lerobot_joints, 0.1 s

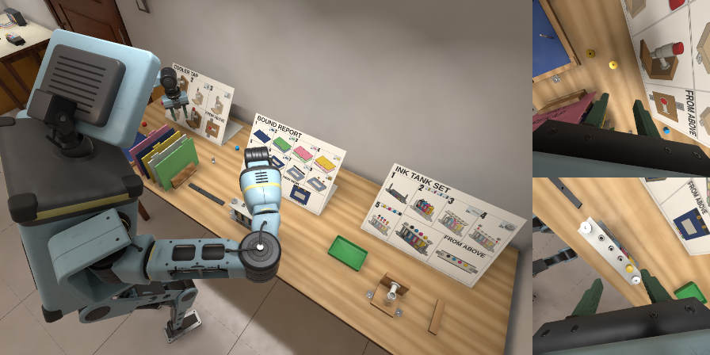R joints 109 41 -87 103 88 -91 -18, 492 -194 206, 0 0 -100, 99 -17 0, 66. L joints 101 69 -85 92 86 -84 -81, 488 457 157, 0 0 -100, 97 -25 0, 43. Torso joints 446. Base. Camera 172 -682 1037, 37 51 -77, 80 -59 -1
{"right_j1.pos": 109.1, "right_j2.pos": 41.2, "right_j3.pos": -87.5, "right_j4.pos": 102.9, "right_j5.pos": 88.2, "right_j6.pos": -91.3, "right_j7.pos": -18.4, "right_grip.pos": 60, "left_j1.pos": 100.9, "left_j2.pos": 69.1, "left_j3.pos": -85.1, "left_j4.pos": 92.5, "left_j5.pos": 85.8, "left_j6.pos": -84.4, "left_j7.pos": -80.9, "left_grip.pos": 39, "t1.pos": 445.6, "forward.pos": 0.0, "left.pos": 0.0, "turn_left.pos": 0.0}

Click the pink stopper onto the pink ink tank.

{"right_j1.pos": 109.1, "right_j2.pos": 41.0, "right_j3.pos": -87.5, "right_j4.pos": 102.7, "right_j5.pos": 88.2, "right_j6.pos": -91.4, "right_j7.pos": -18.4, "right_grip.pos": 60, "left_j1.pos": 100.8, "left_j2.pos": 69.0, "left_j3.pos": -85.1, "left_j4.pos": 92.4, "left_j5.pos": 85.8, "left_j6.pos": -84.4, "left_j7.pos": -81.0, "left_grip.pos": 39, "t1.pos": 445.6, "forward.pos": 13.7, "left.pos": 22.4, "turn_left.pos": 1.9}
